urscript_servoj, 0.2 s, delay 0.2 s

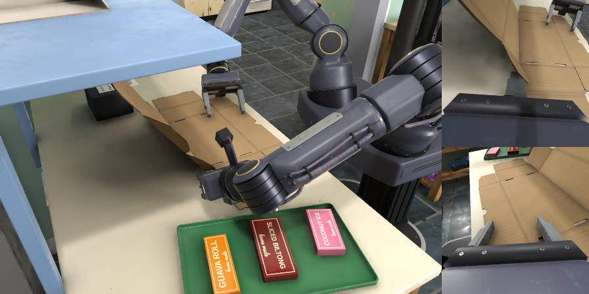R joints 31 35 17 111 48 46 47, 455 -125 17, 20 85 -48, 97 -23 0, 88. L joints 20 55 14 62 28 72 70, 610 149 34, 4 -85 -53, -100 -5 0, 0. Torso joints 367. Base. Camera 830 719 542, -32 -75 -58, -92 40 -1
servoj([0.5464, 0.6029, 0.3025, 1.9442, 0.8299, 0.7997, 0.8132]) # right
rq_move(51) # right
servoj([0.3428, 0.9541, 0.2416, 1.0851, 0.4858, 1.2487, 1.2296]) # left
rq_move(255) # left
set_torso([0.367])
set_base([0.000, 0.000, 0.0000])

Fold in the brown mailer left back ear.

servoj([0.5369, 0.6089, 0.2923, 1.9425, 0.8191, 0.7873, 0.8276]) # right
servoj([0.3327, 0.7777, 0.2709, 1.4124, 0.5724, 1.0008, 1.2320]) # left
rq_move(254) # left
set_base([0.000, 0.000, 0.0001])
